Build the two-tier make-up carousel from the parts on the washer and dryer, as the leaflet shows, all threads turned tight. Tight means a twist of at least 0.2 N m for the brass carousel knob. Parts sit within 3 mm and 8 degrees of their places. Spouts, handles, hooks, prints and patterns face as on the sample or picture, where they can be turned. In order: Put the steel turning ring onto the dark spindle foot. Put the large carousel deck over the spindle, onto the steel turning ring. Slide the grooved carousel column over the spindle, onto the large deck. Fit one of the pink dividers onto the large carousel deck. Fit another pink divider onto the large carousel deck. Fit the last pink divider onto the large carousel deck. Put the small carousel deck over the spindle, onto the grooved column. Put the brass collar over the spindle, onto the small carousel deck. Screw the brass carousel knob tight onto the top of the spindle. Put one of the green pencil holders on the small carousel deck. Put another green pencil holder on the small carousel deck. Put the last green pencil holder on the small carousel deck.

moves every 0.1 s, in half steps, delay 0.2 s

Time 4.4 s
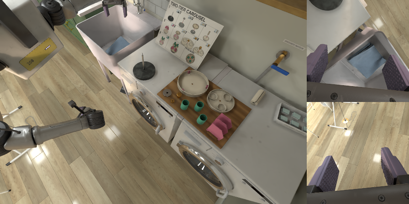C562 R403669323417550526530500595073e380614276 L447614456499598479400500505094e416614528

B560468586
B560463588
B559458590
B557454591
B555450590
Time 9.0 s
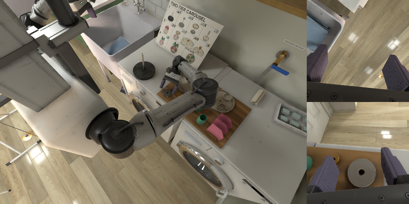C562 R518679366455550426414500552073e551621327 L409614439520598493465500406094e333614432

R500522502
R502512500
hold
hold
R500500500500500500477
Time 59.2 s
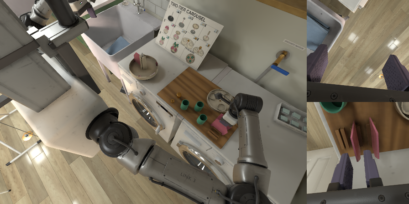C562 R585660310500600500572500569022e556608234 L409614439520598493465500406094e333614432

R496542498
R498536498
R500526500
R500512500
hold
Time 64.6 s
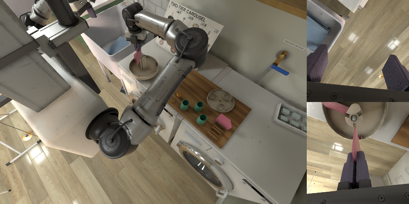C562 R478632405501600501597500474002e531579344 L409614439520598493465500406094e333613432

R500532500
R500538500
R500554500
R500564502
R502566502
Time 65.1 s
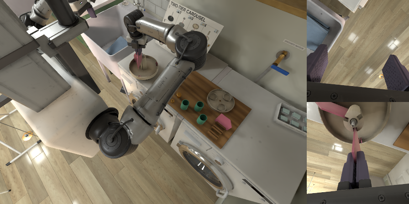C562 R478640405500600501597500474002e532584345 L409614439520598493465500406094e333613432

R500556502
R500546500
R500536500
R500534500
R500532502
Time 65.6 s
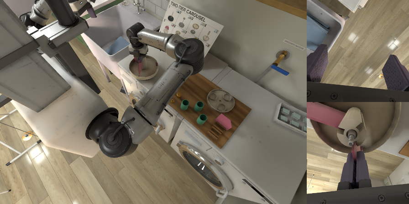C562 R478655406501600501597500474002e532592347 L409614439520598493465500406094e333613432

R500528502
R500520500
R502510500
hold
hold
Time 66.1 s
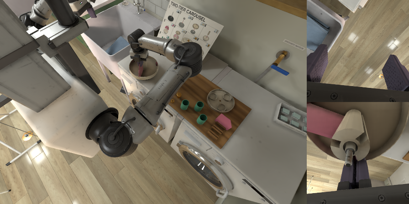C562 R478661406500600500597500474002e532595348 L409614439520598493465500406094e333613432

hold
R500502500500500500514
hold
hold
hold
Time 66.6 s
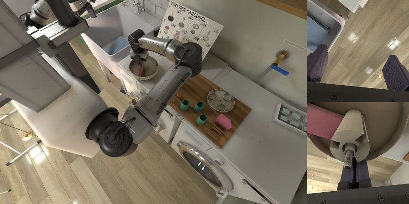C562 R478661406500600500597500474007e532596348 L409614439520598493465500406094e333613432

hold
hold
R500492500
R500480500
R502460500
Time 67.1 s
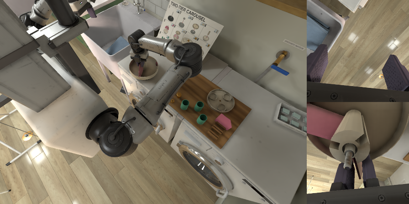C562 R478661406500600500597500474016e532595348 L409614439520598493465500406094e333613432

R502436500
R508432495500494500500
R523450482500484500500
R547474463500476500500
R570488445500476500500e559490436
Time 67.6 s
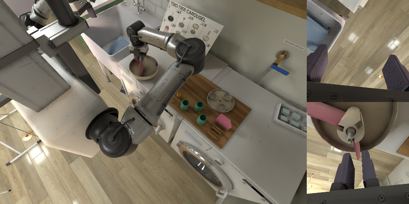C562 R480648404500600501598500479016e534589344 L409614439520598493465500406094e333613432

R587498434500478500506e568494421
R591504428498482500500
R591506428498484500500
R591508430500482500500
R591508430500480500500
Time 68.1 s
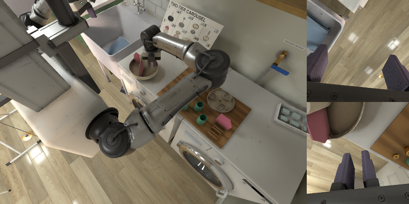C562 R501647388500600500600500497022e551588324 L409614439520598493465500406094e333613432

R591510428498480500500
R591508428498478500500e537510400
R591510428498478500500e532510398
R591508430500478500500e526514398
R591508430500478500500e519516399
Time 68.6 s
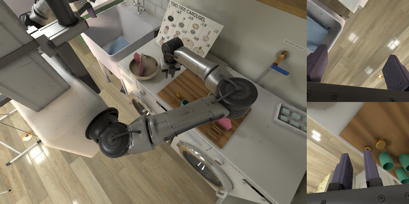C562 R524649370500600500599500516022e562591298 L409614439520598493465500406094e333613432

R591508430500478500500
R589508430500478500500
R589508430500478500500
R591508430498478498500
R591508430498478498500
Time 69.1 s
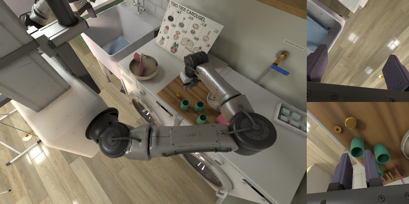C562 R547652352499600501594501535022e565597272 L409614439520598493465500406094e333613432

R589510430500478500500e490514421
R591510428500480500500e487512427
R591508428500482498500
R591510430500484498500
R589512430500484500500
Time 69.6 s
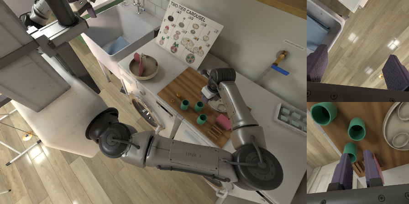C562 R571654334500600500586500551022e563601252 L409614439520598493465500406094e333613432

R585516434498480500500
R576518441498476500500
R557520458500478498500
R532516476500484498500
R511510493500490498500
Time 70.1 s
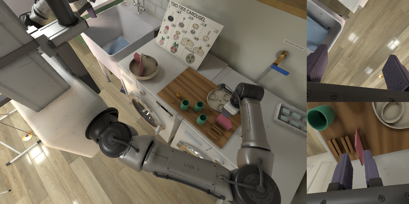C562 R591658318500600500576500566022e560605243 L409614439520598493465500406094e333613432

R502504500
R500500500500498500500
hold
hold
R498508498
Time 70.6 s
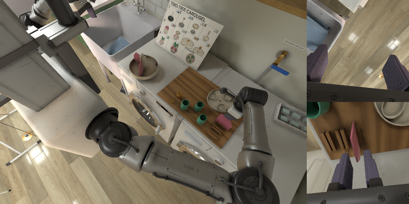C562 R592659317500600500572500569022e560605242 L409614439520598493465500406094e333613432

R496520498500498500500
R494536496
R496542496
R498538498
R500526500
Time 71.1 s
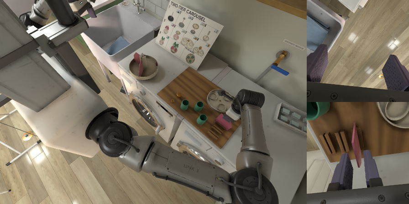C562 R592665316500600500571500570022e559607242 L409614439520598493465500406094e333613432

hold
hold
R500500500
R500500500500500500478
hold
hold
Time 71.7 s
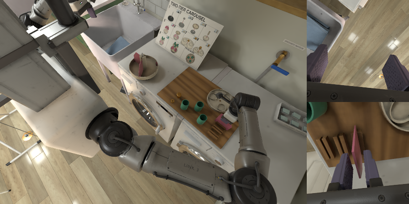C562 R592669316500600500571500570022e560608242 L409614439520598493465500406094e333613432

hold
hold
hold
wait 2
R500486500
R498470502500498500500e498486500
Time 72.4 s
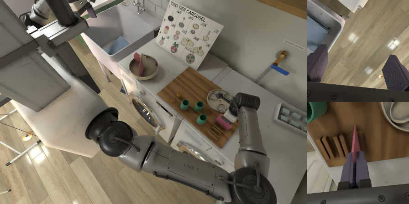C562 R592669316500600500571500570002e560608242 L409614439520598493465500406094e333613432

R491450509500490500500
R480436523500480500500
R459434545500474500500
R439440564500474500500
R426450577500476500500
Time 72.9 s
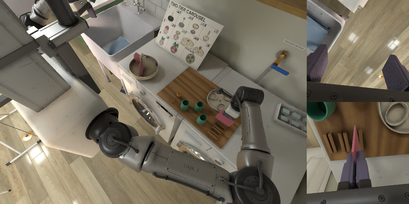C562 R587656321500600500563500578002e560604244 L409614439520598493465500406094e333613432

R422456579500480502500
R422462581500482502500e515470569
R422466581500482500500e513468575
R422468583500480500500e510470579
R420468582500478500500e506468583
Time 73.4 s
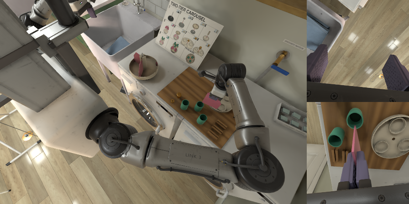C562 R568645341500600500548500588002e564597259 L409614439520598493465500406094e333613432

R422468583500478500500
R422468581500478502500
R422468581500478502500
R422468583502478500500
R420472584502478500500e481470597
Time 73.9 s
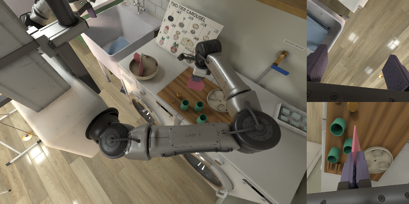C562 R548637362500600499530501596002e564590282 L409614439520598493465500406094e333613432

R420474582500478500500
R420476582500478500500
R420480582500478500500
R418484584500478500500
R418488584500476500500e453486597
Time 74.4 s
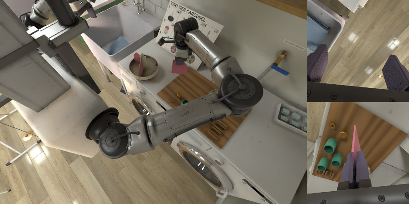C562 R527630383500600499510501599002e558584307 L409614439520598493465500406094e333614432

R418492584502476500500e447490594
R420496584502476500500e441496594
R420500584500480500500e435502592
R420500584500482500500e429502589
R424504579502482500500
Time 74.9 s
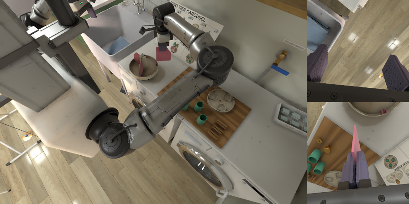C562 R506629405500600499490501599002e543582332 L409614439520598493465500406094e333614432

R433508569502480500500
R457510545502482500500
R478508522500486500500
hold
hold
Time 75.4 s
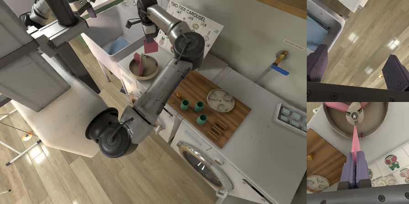C562 R492630419500600500475500597002e530585347 L409614439520598493465500406094e333613432

hold
hold
R502510500
R502520502
R502528502
R500528502
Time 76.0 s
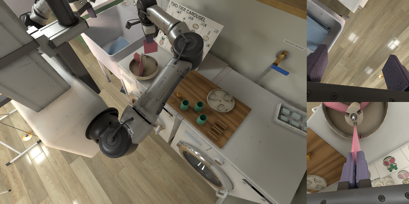C562 R492632420500600499474501597002e530586347 L409614439520598493465500406094e333613432

R500532500
R500538500
R498552500
R498562500
R498564500
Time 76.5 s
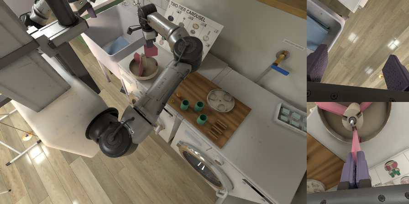C562 R492642420500600499474501597002e531591348 L409614439520598493465500406094e333613432

R498558500
R498548500
R498538500
R500532500
R500532500
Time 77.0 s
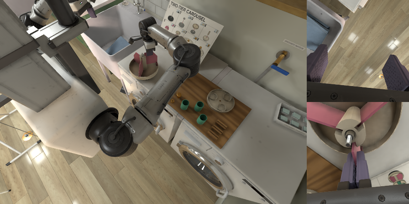C562 R492656420500600499474501597002e531598349 L409614439520598493465500406094e333613432

R500528500
R500520500
hold
R500504500
R500502500
